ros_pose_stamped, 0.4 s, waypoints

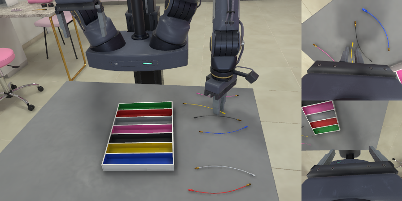R 409 -82 263, 0 0 -100, 0 -100 0, 110. L 456 332 12, -1 0 -100, 81 -59 0, 18. Camera 1102 231 508, -80 -15 -58, -13 99 -8
right_pose: {position: {x: 0.4087, y: -0.0820, z: 0.2627}, orientation: {x: 1.000, y: 0.000, z: -0.001, w: 0.001}}
right_gripper: {position: 0.1100}
left_pose: {position: {x: 0.4559, y: 0.3318, z: 0.0121}, orientation: {x: -0.892, y: -0.451, z: 0.002, w: 0.001}}
left_gripper: {position: 0.0178}

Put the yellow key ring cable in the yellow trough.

right_pose: {position: {x: 0.4091, y: -0.0824, z: 0.2626}, orientation: {x: 1.000, y: 0.000, z: -0.001, w: 0.000}}
left_pose: {position: {x: 0.4568, y: 0.3310, z: 0.0112}, orientation: {x: -0.893, y: -0.451, z: 0.002, w: 0.000}}
left_gripper: {position: 0.0007}
